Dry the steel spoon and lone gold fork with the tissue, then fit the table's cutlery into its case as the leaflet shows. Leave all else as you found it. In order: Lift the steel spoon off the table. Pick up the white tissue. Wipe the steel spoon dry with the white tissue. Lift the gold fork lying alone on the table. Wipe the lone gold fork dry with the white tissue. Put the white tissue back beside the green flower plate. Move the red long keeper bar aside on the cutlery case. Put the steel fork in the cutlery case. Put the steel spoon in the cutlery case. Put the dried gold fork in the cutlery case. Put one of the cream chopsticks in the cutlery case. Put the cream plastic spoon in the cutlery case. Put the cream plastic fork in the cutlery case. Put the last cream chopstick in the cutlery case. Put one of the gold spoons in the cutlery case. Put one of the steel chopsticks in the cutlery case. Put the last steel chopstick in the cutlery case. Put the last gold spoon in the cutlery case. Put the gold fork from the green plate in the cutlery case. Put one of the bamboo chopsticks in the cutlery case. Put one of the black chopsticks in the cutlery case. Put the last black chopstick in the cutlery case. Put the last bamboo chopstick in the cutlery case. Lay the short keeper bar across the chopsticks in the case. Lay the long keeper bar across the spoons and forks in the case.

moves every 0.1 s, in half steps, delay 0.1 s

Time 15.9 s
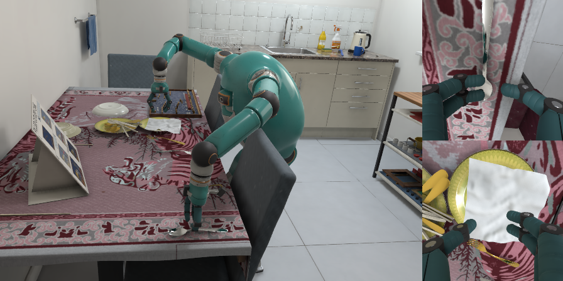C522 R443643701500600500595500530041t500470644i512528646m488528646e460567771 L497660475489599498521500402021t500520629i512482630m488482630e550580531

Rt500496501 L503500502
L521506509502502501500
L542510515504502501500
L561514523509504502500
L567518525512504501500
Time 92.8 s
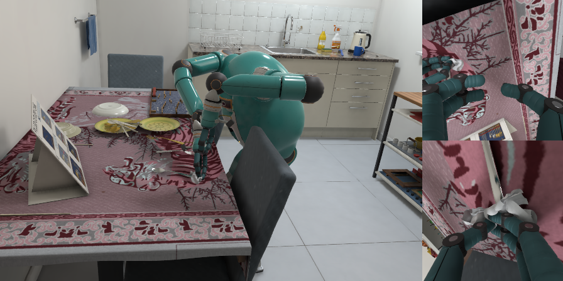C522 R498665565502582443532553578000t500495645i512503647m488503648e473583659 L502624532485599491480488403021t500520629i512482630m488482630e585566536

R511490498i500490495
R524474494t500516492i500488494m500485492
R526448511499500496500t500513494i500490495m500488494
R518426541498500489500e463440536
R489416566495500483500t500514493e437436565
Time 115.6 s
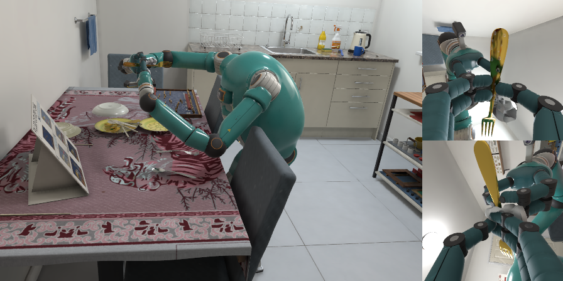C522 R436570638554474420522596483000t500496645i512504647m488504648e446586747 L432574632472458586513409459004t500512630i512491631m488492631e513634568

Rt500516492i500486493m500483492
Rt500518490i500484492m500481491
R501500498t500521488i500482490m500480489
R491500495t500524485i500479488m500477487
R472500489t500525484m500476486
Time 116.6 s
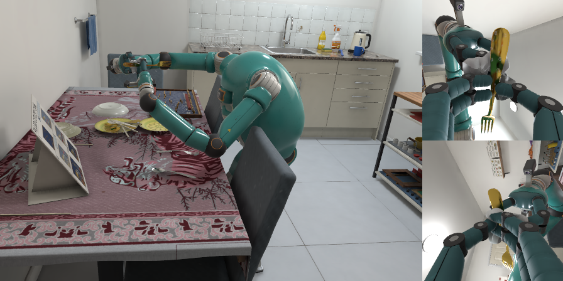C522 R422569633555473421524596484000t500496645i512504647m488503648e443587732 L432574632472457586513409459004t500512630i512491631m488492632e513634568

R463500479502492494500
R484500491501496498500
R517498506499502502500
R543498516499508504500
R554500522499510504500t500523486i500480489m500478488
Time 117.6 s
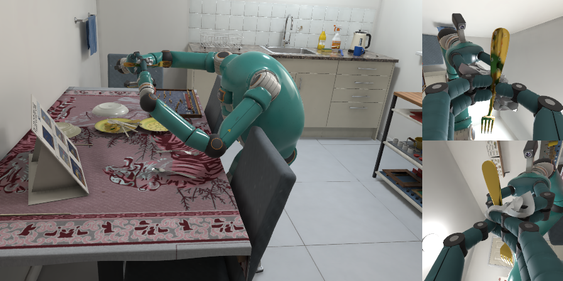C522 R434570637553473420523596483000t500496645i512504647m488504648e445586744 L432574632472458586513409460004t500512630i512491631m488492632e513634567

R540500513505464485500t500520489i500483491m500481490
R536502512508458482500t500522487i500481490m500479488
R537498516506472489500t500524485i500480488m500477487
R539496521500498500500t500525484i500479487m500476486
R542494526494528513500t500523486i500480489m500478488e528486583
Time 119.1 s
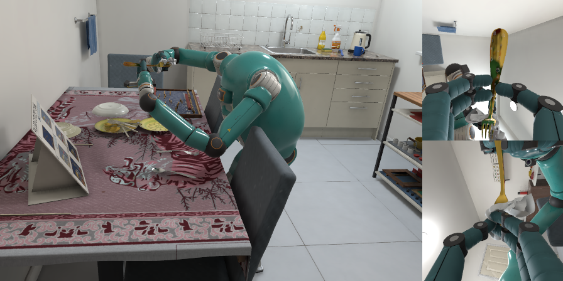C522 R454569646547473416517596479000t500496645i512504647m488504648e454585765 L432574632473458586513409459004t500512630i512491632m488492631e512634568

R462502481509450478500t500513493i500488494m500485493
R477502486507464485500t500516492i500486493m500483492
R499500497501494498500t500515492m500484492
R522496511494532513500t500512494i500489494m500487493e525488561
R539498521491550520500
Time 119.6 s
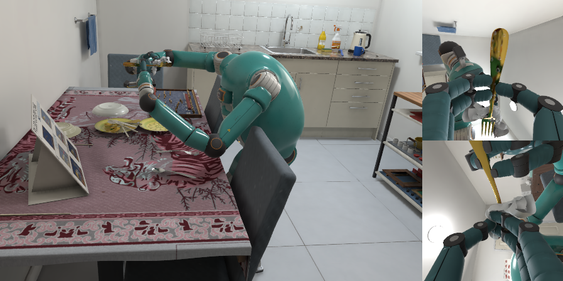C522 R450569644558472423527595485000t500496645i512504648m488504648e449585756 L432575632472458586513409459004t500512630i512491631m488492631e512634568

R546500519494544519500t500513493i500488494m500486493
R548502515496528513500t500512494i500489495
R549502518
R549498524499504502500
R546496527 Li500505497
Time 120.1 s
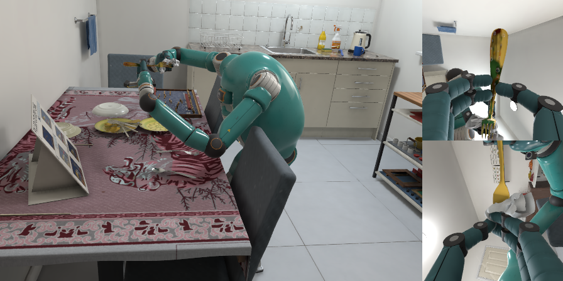C522 R461570649542474413513597478000t500496645i512504647m488504648e458585771 L432574632473458586513409460004t500512630i512491632m488492631e512634567

R535492535e530478537
R520482549500498500500e536464537
R503474562e545454542
R485468573
R476468568
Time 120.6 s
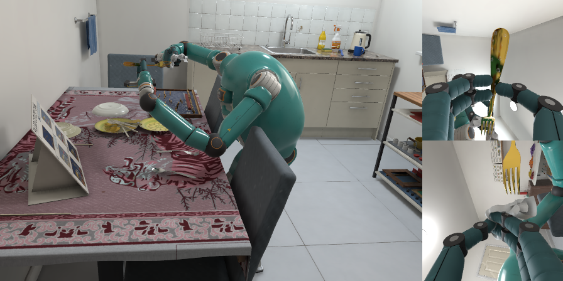C522 R466564664541474413513597478000t500496645i512504647m488504648e470575784 L432574632472458586513409460004t500512630i512491631m488492631e513634568

R482476549t500515492i500487493m500484492
R489486526t500517491i500485492m500482491
hold
R499498502t500512494i500489495m500486494
hold
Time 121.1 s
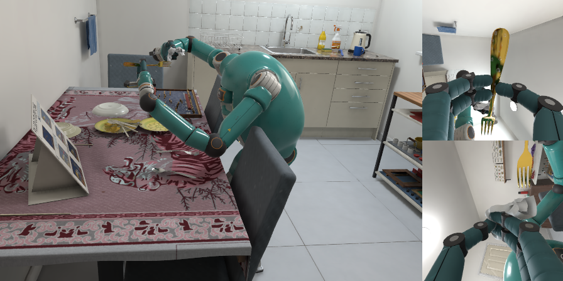C522 R464561671542474413513597477000t500496645i512504647m488504648e475571787 L432574632472458586513409459004t500512630i512491631m488492631e513634568

hold
R485504489500498500500m500486493
R464506476501494498500
R432512457501490496500
R410516441502488494500
R400518434502486494500e418544404 Lt500495497i500504498
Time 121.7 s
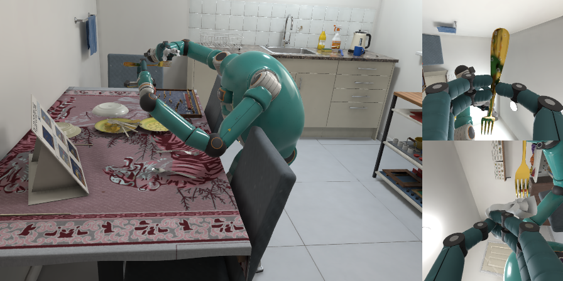C522 R456562666545474415515597478000t500496645i512504647m488504648e467577781 L432574632472458586513409460004t500512630i512491631m488492631e513634568

R402518432502486494500e424530391
R412518436504488495500t500515492i500487493m500484492
R427516441503490497500t500517491i500485492m500482491
R457512444501494498500t500519489i500483491m500480490
R484512446501496498500t500522487i500481490m500479488
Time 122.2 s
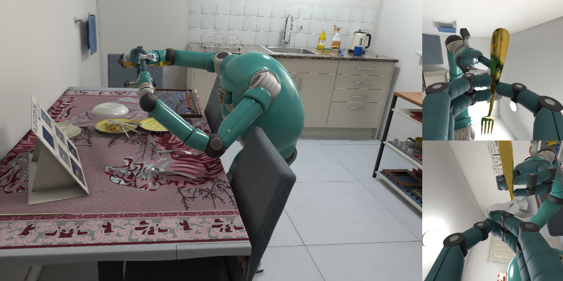C522 R431566648556474421521596483000t500496645i512504647m488504648e446587749 L432574632472458586513409459004t500512630i512491631m488492631e512634568

R500508460t500524485i500479488m500477487
R506504475t500519489i500483491m500481490
R506502487t500513493i500488494m500486493
Rt500512494i500489495m500487494
hold
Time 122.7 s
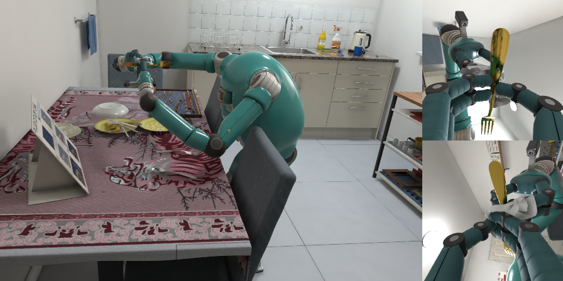C522 R431568640556474422522596484000t500496645i512504647m488504648e445588744 L432574632472458586513409460004t500512630i512491631m488492631e512634568

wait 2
R503500499
R504502495
R502504492
R502504492 Li500503499m500504497
R502504492 Li500504498m500504498
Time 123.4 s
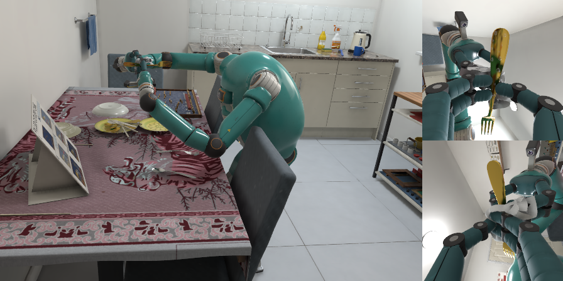C522 R432568639556474422522596484000t500496645i512504647m488504648e445588743 L432574632472458586513409460004t500512630i512491631m488492631e512634568

R504504493
R504504493
R504504493
R503504490
R500500500t500514493i500488494m500485493
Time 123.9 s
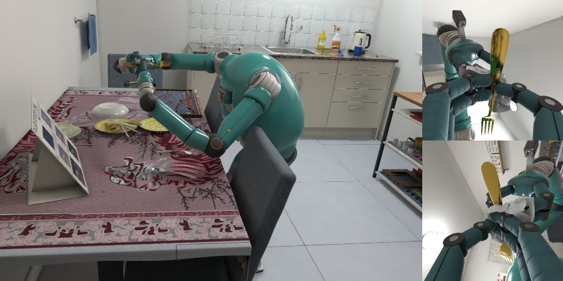C522 R432569637556474421522596483000t500496645i512504647m488504648e445589742 L432574632472458586513409460004t500512630i512491631m488492631e513634567

Rt500516492i500486493m500484492
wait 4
Rt500515492i500487493
Rt500512494i500489495m500487494
R501502496
R502502492499500497500
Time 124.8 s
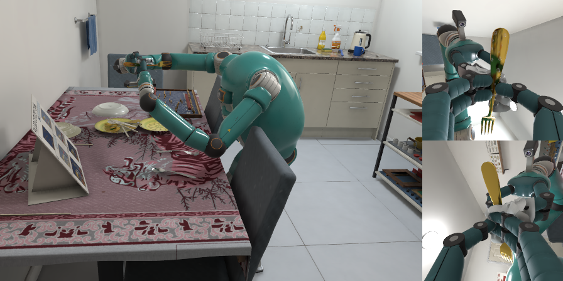C522 R432569637556474421522596484000t500496645i512504647m488504648e445589742 L432574632472458586513409459004t500512630i512491631m488492631e512634568

R500500500500500500500t500515493i500487494m500485493
R499500502500500500500t500516492i500486493m500484492
hold
R500500500
hold
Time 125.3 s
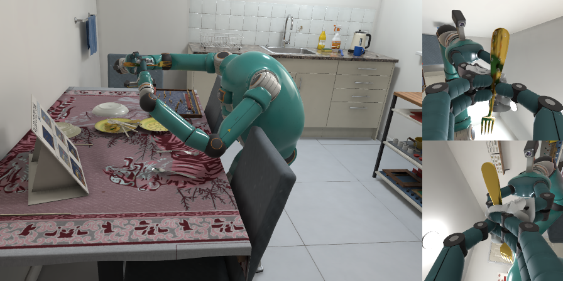C522 R432569637556473421522596483000t500496645i512504648m488504648e445589742 L432574632472458586513409460004t500512630i512491631m488492631e512634568

hold
Rt500514493i500487494m500485493
Rt500512494i500489495m500487494
R503502497
R504504493
R500500500t500515492i500487493m500484492
Rt500516492i500486493
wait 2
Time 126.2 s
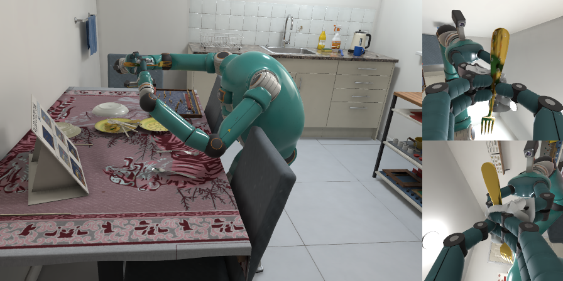C522 R432569637556473421522596483000t500496645i512504647m488504648e445590742 L432574632472458586513409459004t500512630i512491631m488492631e512634568

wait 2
R508498513501490496500t500513493i500488494m500485493
R519494525504480493500t500512494i500489495m500487494
R536496526506470489500
R546500521507464485500
R542506505506472487500i500489494
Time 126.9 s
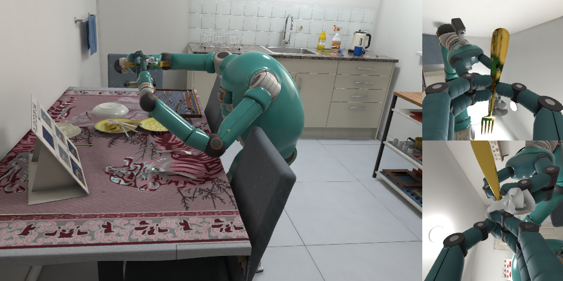C522 R439569642568471433532594493000t500496645i512504648m488504648e445590741 L432574632472458586513409460004t500512630i512491631m488492631e512634568

R526508492502486494500
R504508487496510505500
R484504484493532515500
R471502484493540517500e509494537
R465500484493534515500t500513493i500488494m500486493
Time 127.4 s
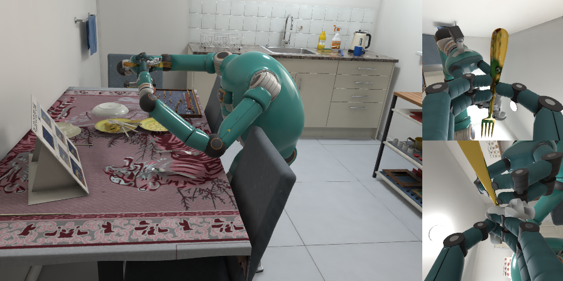C522 R439570639561472426526596486000t500496645i512504647m488504648e445590744 L432575631472458586513409460004t500512630i512491631m488492631e513634567

R457500482498520508500t500516492i500486493m500483492
R452500480t500518490i500484492m500481491
R448500479t500521488i500482490m500480489
R446498478t500523486i500480489m500478487
R449498477501496498500t500525484i500479488m500476486
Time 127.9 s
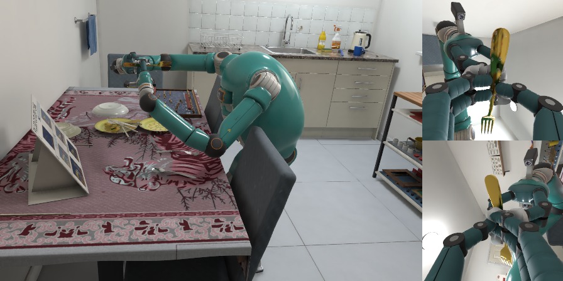C522 R426569634555473421521596483000t500496645i512504647m488504648e444590736 L432574631472457586513409459004t500512630i512491631m488492632e513634567

R450500478501490496500
R461500479504490495500
R473500485503494497500
R504500499500500500500
R536500514497506503500e503502568
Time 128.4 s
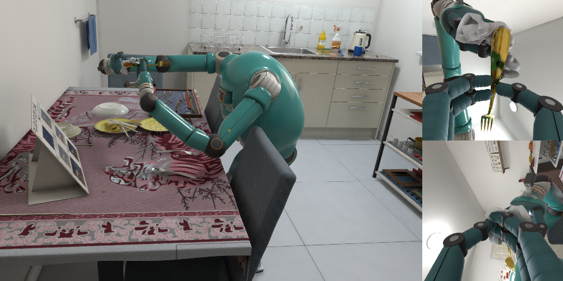C522 R417569631559473424524596485000t500496645i512503647m488503648e442589721 L432574631472457586513410459004t500512630i512491630m488492632e513634567

R552502521497510503500
R555502520499508504500t500520489i500483491m500480490
R555502518t500514493i500488494m500485493
R555502518500498500500
R553504517501496498500t500517491i500486493m500483491
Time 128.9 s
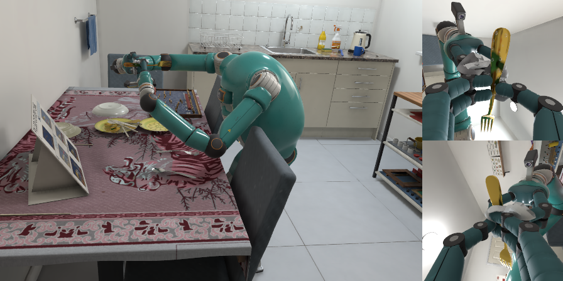C522 R432570636555473421521596482000t500496645i512503647m488504648e445590743 L432575631472458586513409459004t500512630i512491631m488492632e513635567

R551502517501490496500t500520489i500484491m500481490
R544500514506470489500t500522487i500482490m500479488e499496491
R536502512508454482500t500524485i500480489m500477487e490496459
R536500514507464485500t500525484i500479488m500476486e495498477
R538500519503488497500e506500521
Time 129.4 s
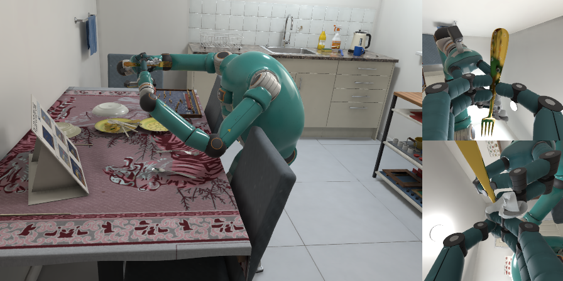C522 R442570641568471433532594492000t500496645i512503647m488503648e445590743 L432575632472458586513409460004t500512630i512491631m488492631e513634568

R542496526495518509500e521492572
R542496526490542518500t500520489i500483491m500481490
R543496522489550522500t500514493i500488494m500485493
R544498521491546520500t500512494i500489495m500487494
R547502517496530513500
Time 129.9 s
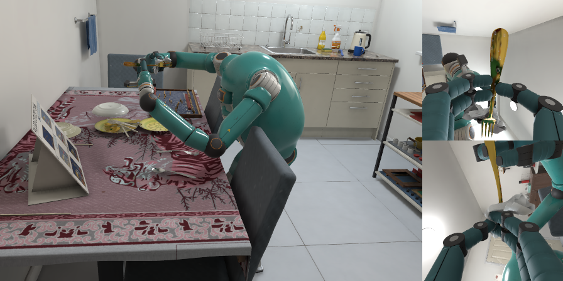C522 R453570646551473418518596480000t500496645i512503647m488504648e451589760 L432574632473458586513409460004t500512630i512491631m488492631e512634567

R546504515498514506500
hold
R495500496
R470498488501492498500
R457498484502482494500
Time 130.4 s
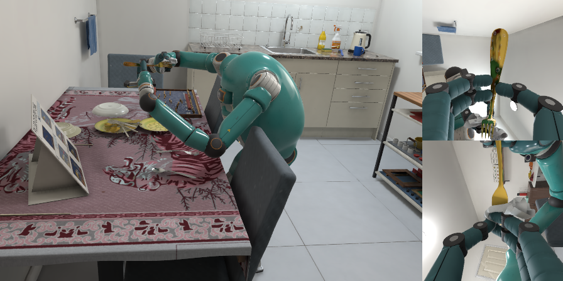C522 R458570648544474414512597477000t500496645i512503647m488504648e457589770 L432574632473458586513409460004t500513630i512491631m488493631e512634568

R452498480507462483500e457494425
R453500476512446477500t500515492i500487493m500484492e450496395 L500500500
R456502473511446478500t500514493i500488494m500486493e457504387
R461504472507460483500t500516492i500486493m500484492e469506400
R463504478501494496500t500518490i500484492m500482491
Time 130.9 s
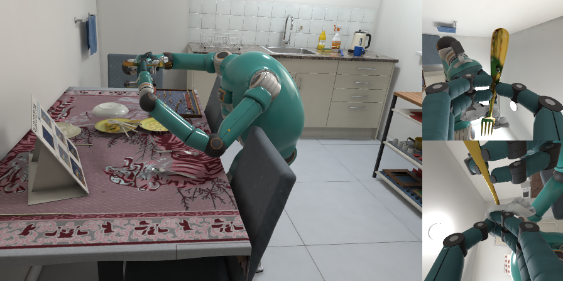C522 R446570643569471433532594493000t500496645i512504647m488504648e446589748 L432574632472457586513409459004t500512630i512491631m488492631e512634568

R464500480495524509500t500521488i500482490m500480489
R465500484493538515500t500520489i500483491m500481490
R467500485493536515500t500514493i500488494m500486493
R478502491497524510500i500487494m500485493
R491502495499510504500t500517490i500485492m500483491
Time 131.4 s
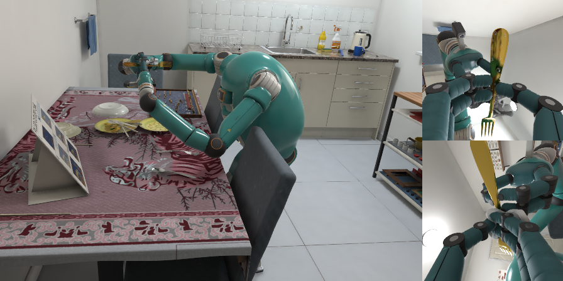C522 R437570638556473421522596483000t500496645i512503647m488504648e446590746 L432575631472458586513409460004t500512630i512491631m488492631e513634567

Rt500520489i500483491m500481490
R501500498t500522487i500482490m500479488
Rt500524485i500480489m500477487
R491500495t500525484i500479488m500476486
R470500488
R456498481
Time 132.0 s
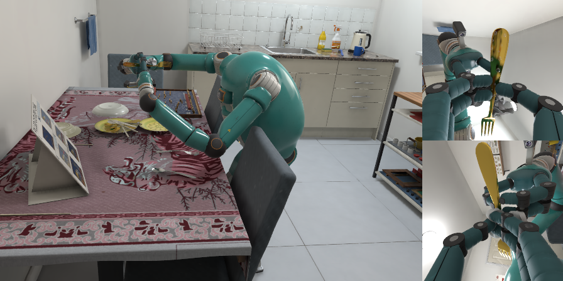C522 R435570637555474421521596482000t500496645i512503647m488503648e445590744 L432574631472458586513409459004t500512630i512491631m488492631e513634567

R450498480
R448498479501496498500
R448498479501492496500
R452500478502490494500
R463500479504492495500
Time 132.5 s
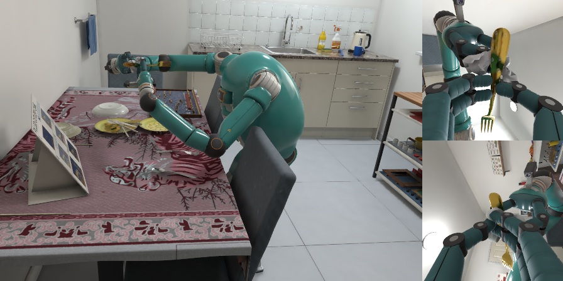C522 R421569633557473422523596483000t500496645i512503647m488503648e443590726 L432574632472457586513409459004t500512630i512491631m488492632e513634567

R485500489
R517500506499502502500e502496532
R543500518497508503500e502500578
R554500522497510503500t500523486i500480489m500478488
R555500520499506504500t500518490i500485492m500482491
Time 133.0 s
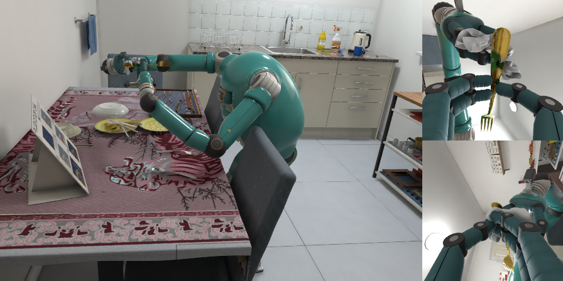C522 R422569632557473422523596484000t500496645i512503647m488503648e443589730 L432574632472457586513409459004t500512630i512491631m488492632e513635567

R553502517t500512494i500490495m500487494
R553502517500498500500
R553504517501496498500t500515493i500488494m500485493
R548502515502484494500t500517491i500486493m500483491
R540502513507462485500t500520489i500484492m500481490
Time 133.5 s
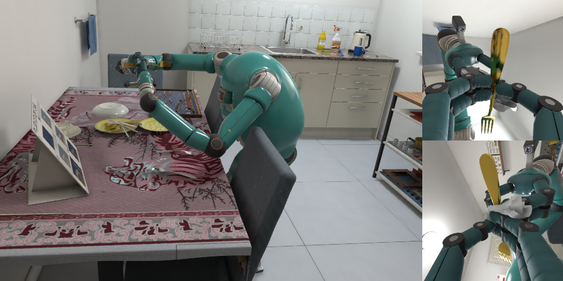C522 R437570638556473421522596483000t500496645i512503647m488504648e446590746 L432575632472458586513409460004t500512630i512491631m488492631e513634567

R534502511508456482500t500522487i500482490m500479488e490494461
R535500516506472489500t500524485i500480489m500477487e497492491
R539496523500500500500t500525484i500479488
R544494527494528513500t500523486i500480489m500478488
R542498526489546520500t500518490i500485492m500483491
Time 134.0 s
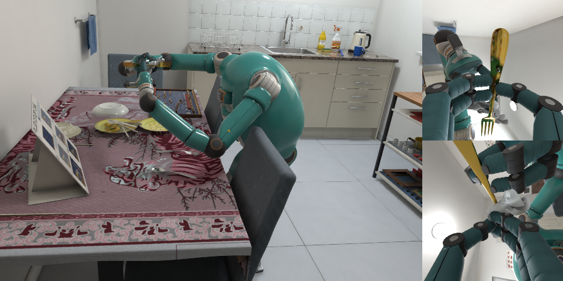C522 R446570643568471433533594492000t500496645i512503647m488503648e446590746 L432575631473457586513409459004t500512630i512491631m488492631e512634567

R541498522489550522500t500512494i500490495m500487494
R544500519492542518500
R549502518496524511500e535492560
R540504513
R514502502499502502500
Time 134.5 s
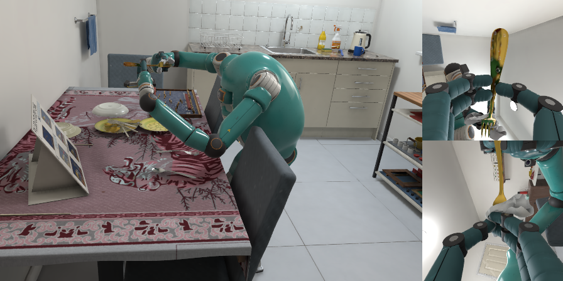C522 R458570648544474414512597477000t500496645i512503647m488504648e456589769 L432574632473458586513409460004t500512630i512491631m488492631e512634567

R485500493500498500500
R464498486501492496500
R455498483504476489500
R452498480509456480500
R460500481511450480500t500514494i500489495m500485493
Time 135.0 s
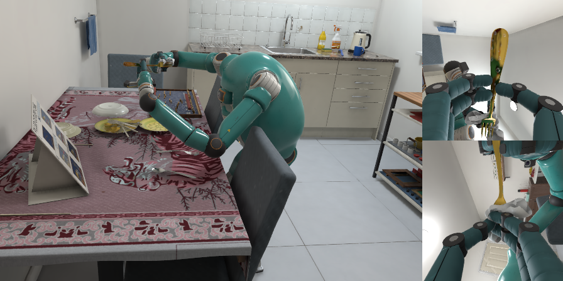C522 R454570647549473417517596479000t500496645i512503647m488504648e453589764 L432574632473458586513409460004t500512630i512491631m488492631e512634568

R478502484509464486500t500516491i500487493m500484491
R499502497503494499500t500516492m500484492
R522498511494532513500t500512494i500489495m500487494e526492563
R539498521489550520500e544492596
R546500521490544518500t500513493i500488494m500486493e544496584
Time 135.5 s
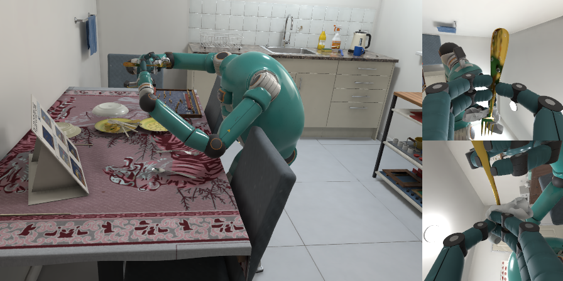C522 R451570645556473422522596483000t500496645i512504647m488504648e452589761 L432574632473458586513409460004t500513630i512491631m488492631e512634568

R547504517494528513500t500512494i500489495
R549504518498512506500m500486493
R550500522
R545496529
R536490537
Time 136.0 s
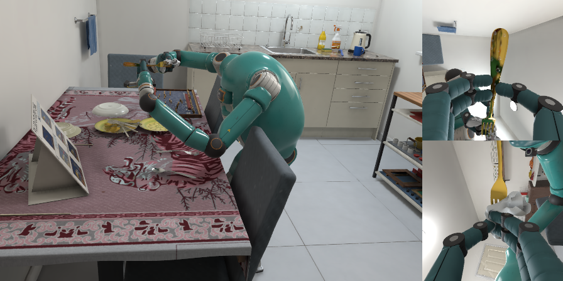C522 R464571651543474414512597477000t500496645i512503647m488504648e460588774 L432574632473458586513409460004t500512630i512491631m488492631e512634568

R520482549
R503476562499498502500
R485468573t500515492i500487494m500484492e548446545
R478466568t500517491i500486493m500482491e546444538
R482474549t500520489i500484492m500480490
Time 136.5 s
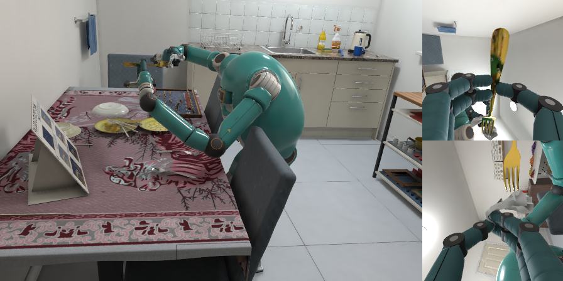C522 R466566664543474414511597477000t500496645i512503647m488504648e469580784 L432574632472458586513409460004t500513630i512491631m488492632e512635567

R489486528t500519489m500481490
Rt500517491i500486493m500483491
Rt500512494i500490495m500487493
hold
hold
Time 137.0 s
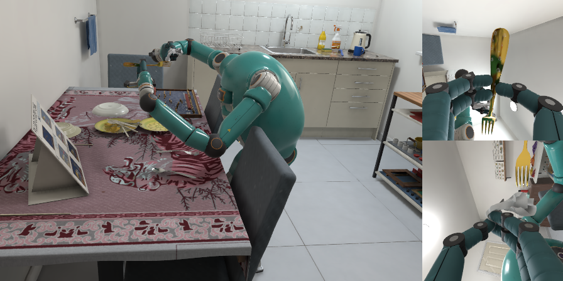C522 R463562671544474414511597476000t500496645i512503647m488504648e474574787 L432574632472458586513409460004t500513630i512491631m488492632e513634568

hold
hold
hold
R481504506 L508510502492512499500
R460510514 L517522506480526498500
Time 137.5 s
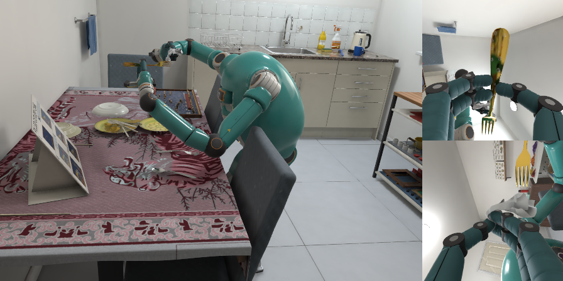C522 R462562672544474414511596476000t500496645i512503647m488504648e474575787 L433575632475460588511409461004t500513630i512491631m488492632e512633567

R429520523 L527536509466546495500
R403528532 L534548511456562492500
R390532536 L539554515450568492500
R387530537t500514493i500488494m500485493 L539554515452566493500
R392530536t500516491i500486493m500483491 L536546514458560495500
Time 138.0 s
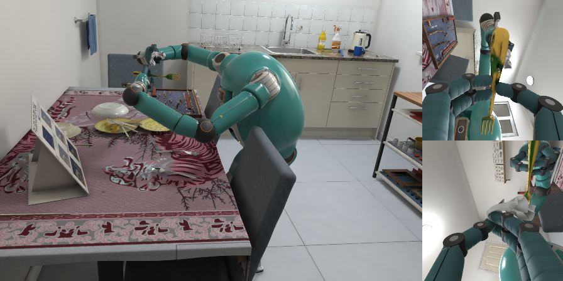C522 R440568679544474414511596476000t500496645i512503647m488504648e468581783 L442587635518492598495400493004t500512630i512491631m488492632e502619566

R397530534501500498500t500518490i500485492m500481490e460528455 L530538512464548495500
R414524527t500521488i500483491m500479489 L520526509473534498500
R432518520t500523486i500481489m500478487 L511516504484520499500
R453510514t500525484i500479488m500476486 L506504502492510499500
R472508510t500523486i500481490m500478488
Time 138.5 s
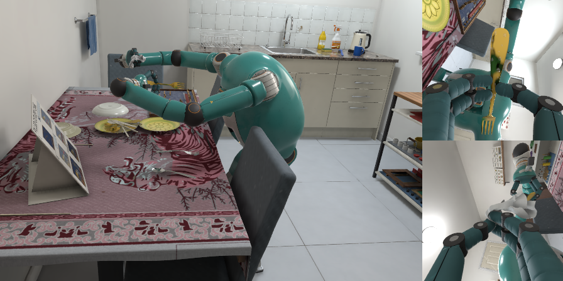C522 R416574687544474414511596476000t500496645i512503647m488504648e457590770 L448595637550513586493402519004t500512630i512491631m488492632e490606575

R488502505t500517491i500486493m500482491 L501500503
Rt500512494i500490495m500487494
hold
hold
hold
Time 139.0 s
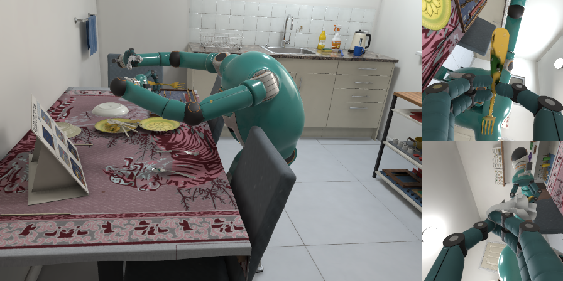C522 R415574688544474414511596476000t500496645i512504647m488504648e457590769 L448595637550514586493402520004t500512630i512491631m488492632e490606575

Lm500504497
hold
hold
E506507
E523527
E544553
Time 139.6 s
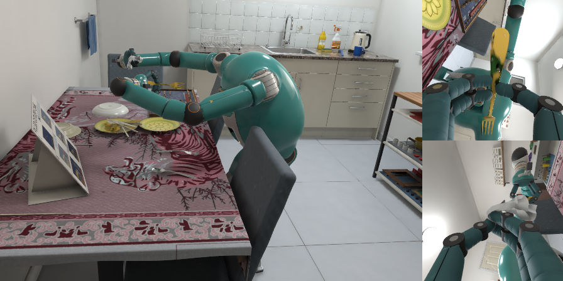C522 R415574688544474414511596476000t500496645i512504647m488504648e457590769 L448595637550514586493402520004t500512630i512492631m488492631e490606575

E557569
E553563
E534541
hold
hold
